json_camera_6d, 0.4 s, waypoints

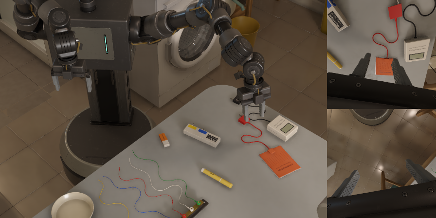R -334 -80 1840, 2 71 70, 100 4 -7, 110. L 327 23 1788, 11 82 57, 95 -26 20, 50. Camera 1402, -2 -71 -70
{"right": {"position": [-0.334, -0.080, 1.840], "rotation": [0.083, -0.700, 0.709, 0.996, 0.045, -0.073], "gripper": 0.110}, "left": {"position": [0.327, 0.023, 1.788], "rotation": [-0.308, -0.514, 0.801, 0.946, -0.258, 0.198], "gripper": 0.050}}

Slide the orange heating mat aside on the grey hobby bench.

{"right": {"position": [-0.335, -0.080, 1.840], "rotation": [0.083, -0.701, 0.708, 0.996, 0.045, -0.073], "gripper": 0.110}, "left": {"position": [0.388, 0.104, 1.785], "rotation": [-0.445, -0.396, 0.803, 0.884, -0.339, 0.322], "gripper": 0.050}}
